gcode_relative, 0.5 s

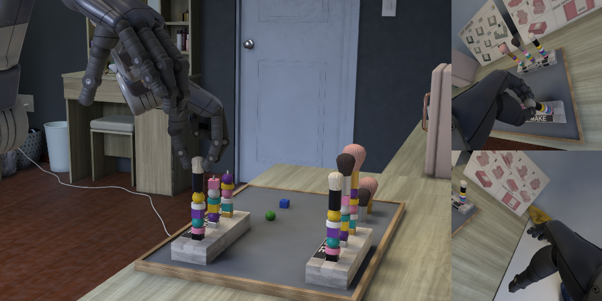R 460 -245 1098, 0 0 -100, 100 0 0, 96, tips 15 -12 123, 21 106 124, 4 106 125, -13 107 122, -28 104 102. L 418 16 966, 0 1 -100, -92 -40 0, 13, tips 15 -32 124, 24 -60 126, 6 -60 125, -10 -41 64, -21 -39 58. Base. Camera 822 -856 1198, -37 90 -22, 92 38 1

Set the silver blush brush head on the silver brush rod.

T2 G91 G1 X-0.3 Y0.5 Z-0.6 A-0.3 B0.6 C-35.3 S0.0
T2 M100 (thumb) -0.6 -1.6 -0.2
T2 M100 (index) -0.3 2.6 -0.4
T2 M100 (middle) -0.8 2.1 -0.2
T2 M100 (ring) 0.1 0.0 -3.2
T2 M100 (little) 0.0 -0.8 -3.6
